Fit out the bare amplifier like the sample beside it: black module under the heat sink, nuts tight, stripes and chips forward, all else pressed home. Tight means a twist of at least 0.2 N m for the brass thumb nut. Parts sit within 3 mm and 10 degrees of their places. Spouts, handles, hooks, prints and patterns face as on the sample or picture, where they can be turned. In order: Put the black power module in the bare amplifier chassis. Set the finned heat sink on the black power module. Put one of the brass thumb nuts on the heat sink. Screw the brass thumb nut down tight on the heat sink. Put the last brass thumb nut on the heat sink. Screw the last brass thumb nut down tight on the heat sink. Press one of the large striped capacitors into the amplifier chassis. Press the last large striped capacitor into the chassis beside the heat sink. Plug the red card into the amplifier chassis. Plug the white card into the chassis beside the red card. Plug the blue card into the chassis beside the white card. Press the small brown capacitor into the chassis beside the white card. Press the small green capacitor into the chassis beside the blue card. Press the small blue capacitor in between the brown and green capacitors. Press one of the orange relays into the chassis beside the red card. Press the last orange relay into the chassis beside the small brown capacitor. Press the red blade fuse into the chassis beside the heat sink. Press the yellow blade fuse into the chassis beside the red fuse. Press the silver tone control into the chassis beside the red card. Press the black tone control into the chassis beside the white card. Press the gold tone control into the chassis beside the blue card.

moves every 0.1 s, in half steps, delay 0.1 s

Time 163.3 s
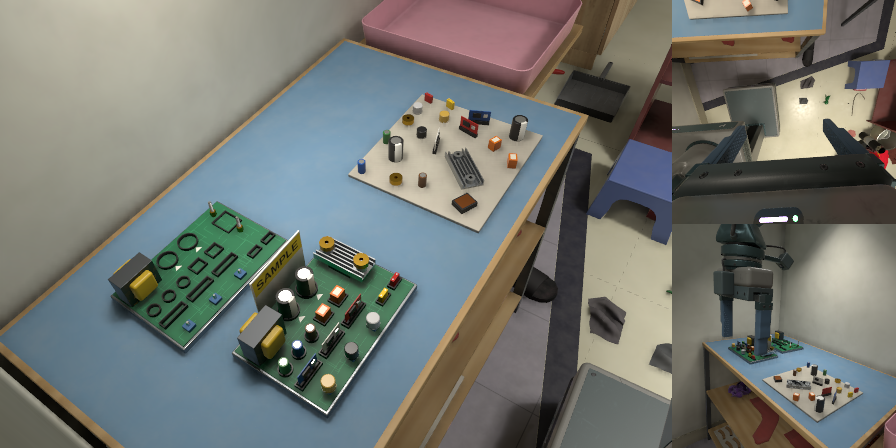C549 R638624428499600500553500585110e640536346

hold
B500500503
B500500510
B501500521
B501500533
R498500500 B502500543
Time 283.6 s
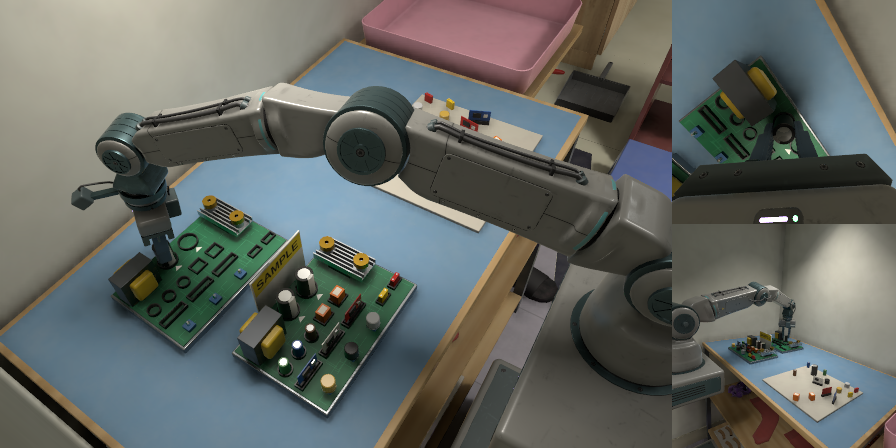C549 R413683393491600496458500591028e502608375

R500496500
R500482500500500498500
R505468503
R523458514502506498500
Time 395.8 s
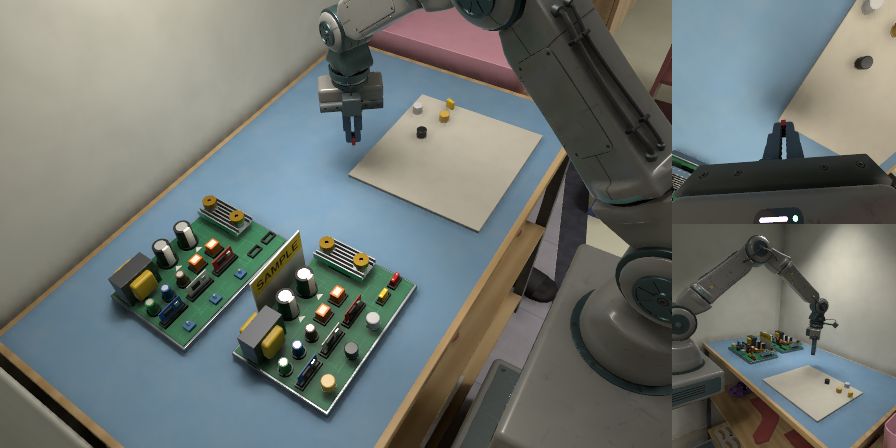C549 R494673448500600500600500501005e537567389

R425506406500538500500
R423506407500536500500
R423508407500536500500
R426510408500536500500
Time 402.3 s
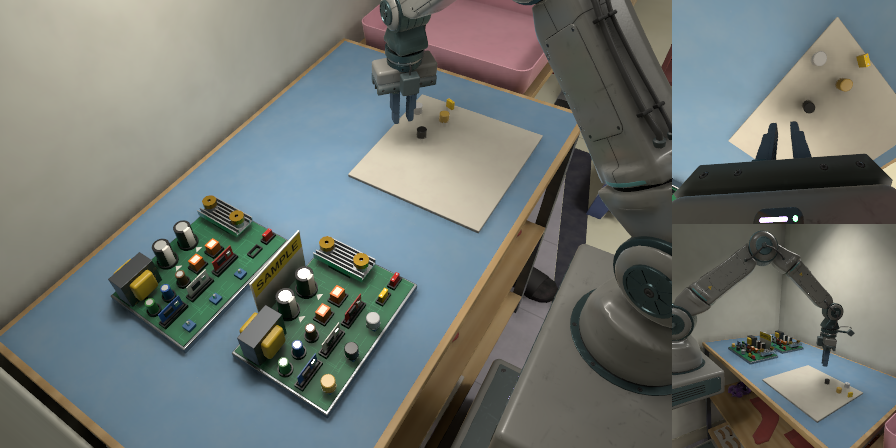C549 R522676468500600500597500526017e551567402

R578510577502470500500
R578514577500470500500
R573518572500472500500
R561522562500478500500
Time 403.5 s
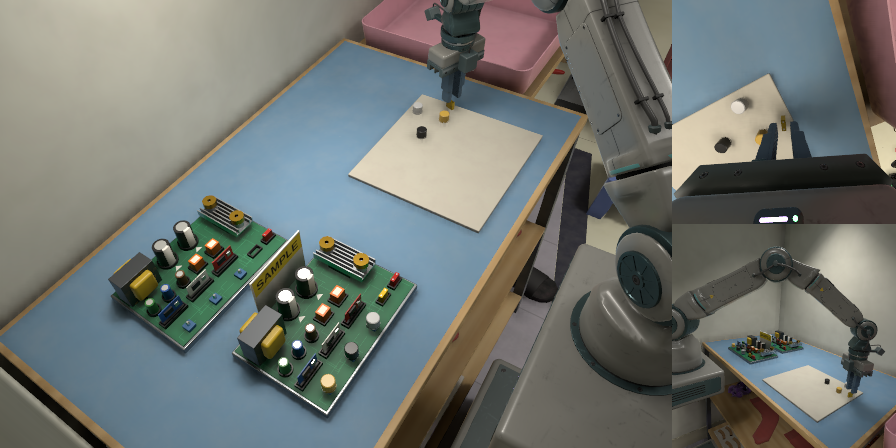C549 R549685493500600500582500557017e566582420

R500506498500498500500
R500514498500496500500
R500520500500496500500
R500518500
R500514500
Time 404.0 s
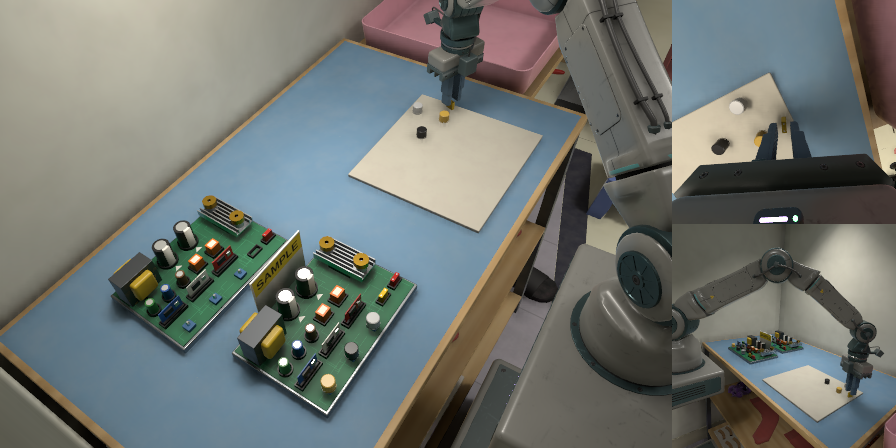C549 R548687493500600500581500559017e565583420

R500508500
R500504500
hold
R500500500500500500482
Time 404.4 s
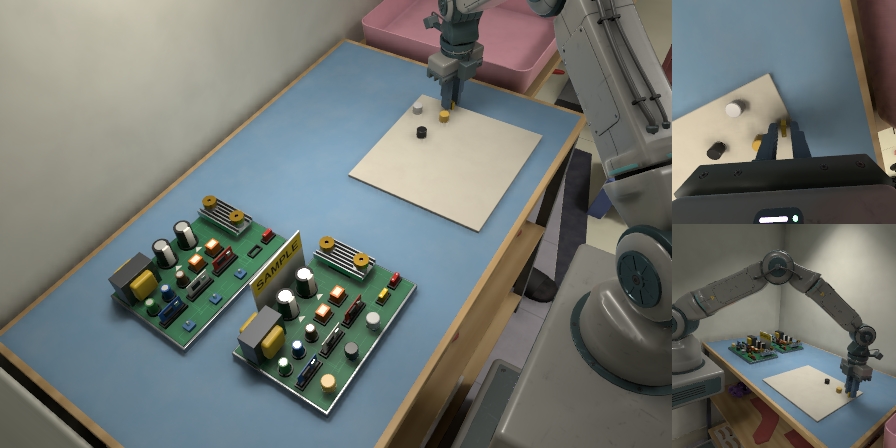C549 R549689493500600500581500559017e565584421

hold
hold
hold
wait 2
R500486498
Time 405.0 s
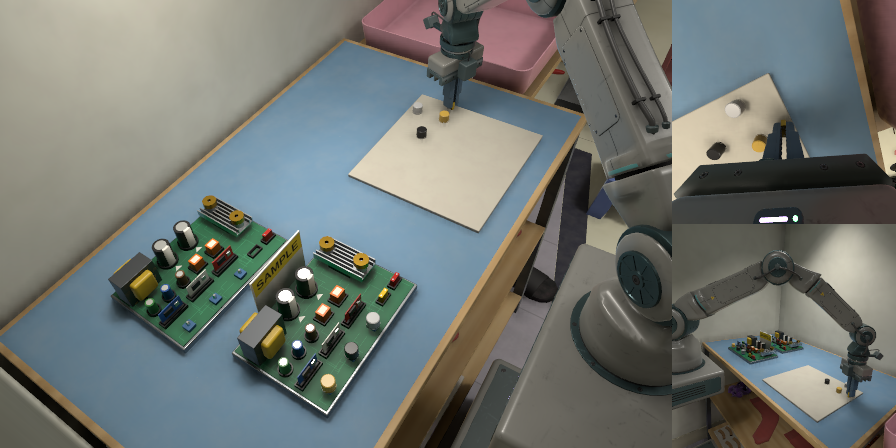C549 R549689493500600500581500559005e565584421

R495470493500502500500
R479458477500508500500
R460456459500514500500
R440460440500522500500
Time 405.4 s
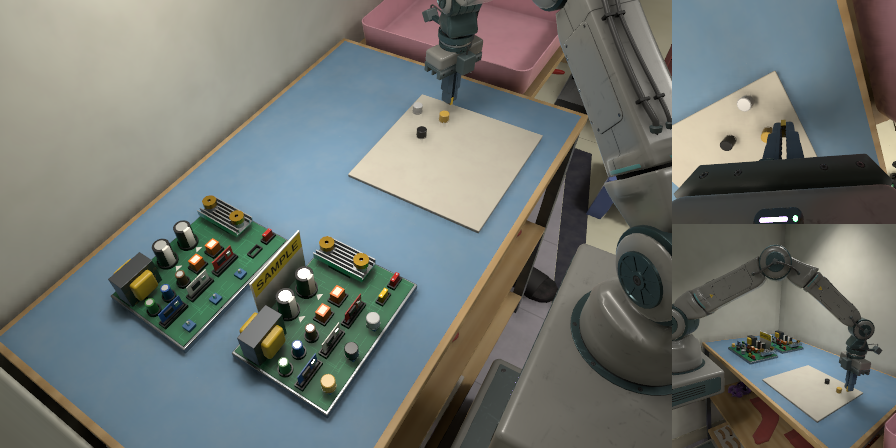C549 R546684490500600500583500556005e565580419

R427464426500526500500
R419472418500530500500
R417476416500530500500
R417482414500530500500
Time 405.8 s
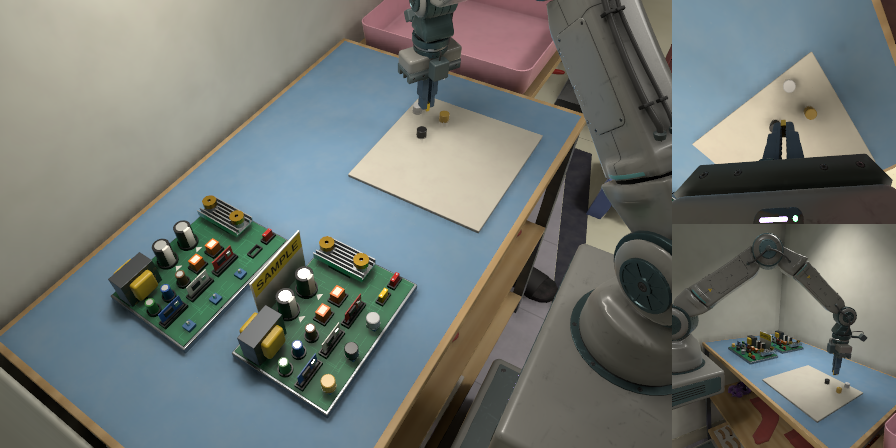C549 R531677476500600501592500539005e557571408

R417486414498530500500
R417490414498532500500
R417492416500532500500
R417496414500530500500
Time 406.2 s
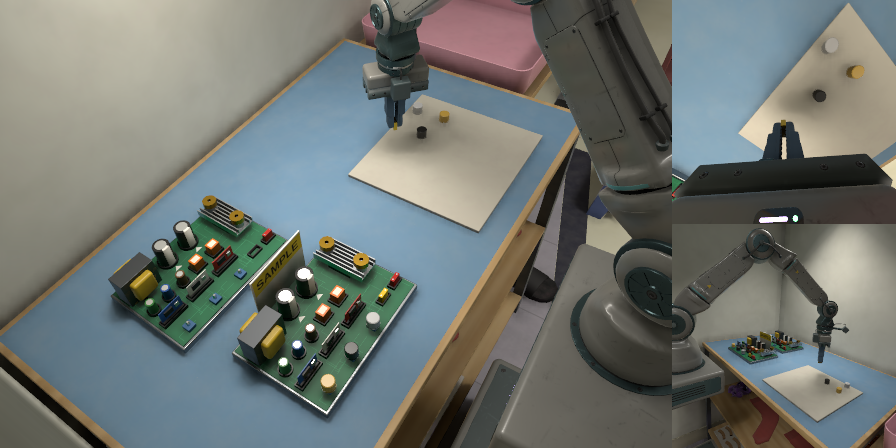C549 R514674459500600500598500518005e548565397

R417496414500530500500
R417500414500532500500
R415500414500532500500
R417502414498530500500
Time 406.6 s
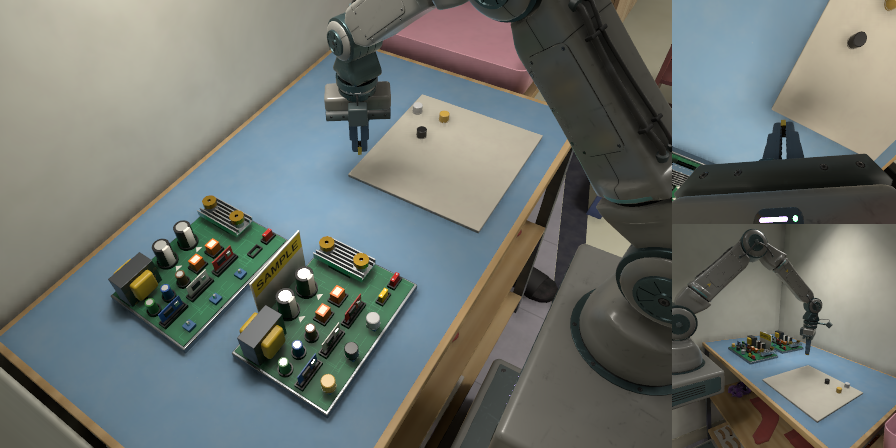C549 R496674442500600501600500496005e539563386

R417504416498530500500
R417506416500532500500
R417506414500532500500
R416508412500530500500
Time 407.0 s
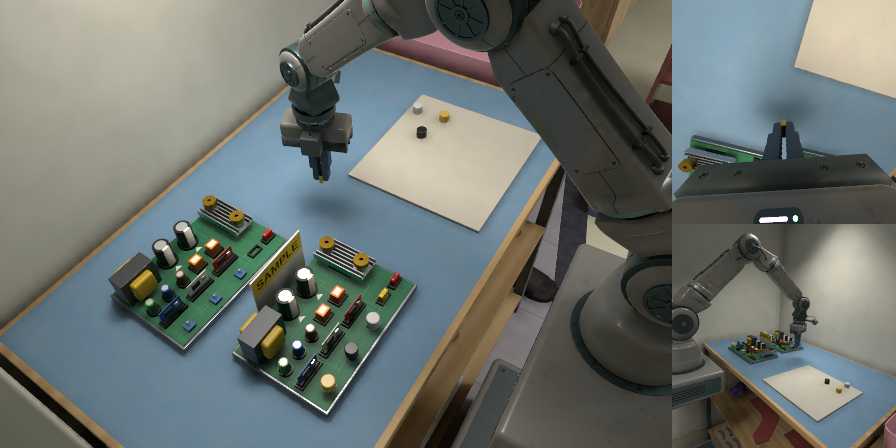C549 R479674425500600500597500474005e530564375

R419510416500530500500
R417514416500530500500
R419516418500530502500
R431520426500528502500
